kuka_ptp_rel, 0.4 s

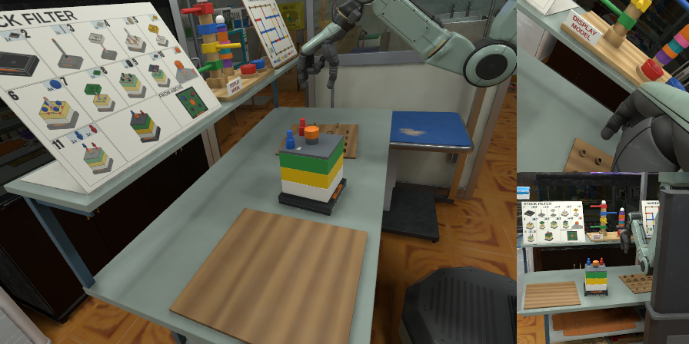R joints -9 17 113 -2 -93 2, 638 95 275, 0 -1 -100, 100 9 0, 38, tips 19 17 149, 20 96 150, 8 53 89, -13 48 79. Torso joints 834. Base. Camera 316 914 494, 50 -70 -50, -85 -52 -12

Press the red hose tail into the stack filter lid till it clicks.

END
